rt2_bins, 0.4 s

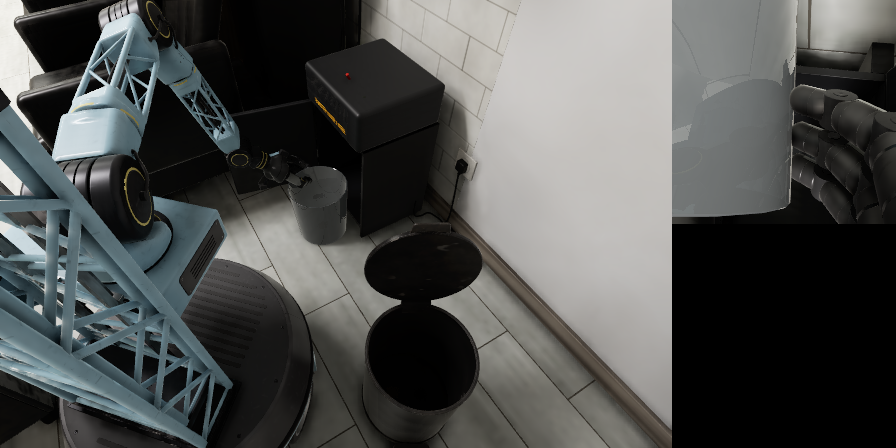R 734 -52 178, 38 -65 -66, 79 60 -13, 0, tips 0 -8 171, 30 12 176, 0 13 176, -30 13 176. Camera -209 -479 1196, 59 20 -78, 28 -96 -3

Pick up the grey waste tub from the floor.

0 108 134 148 123 132 120 255 128 129 128 128 126 128 128 127 128 128 127 128
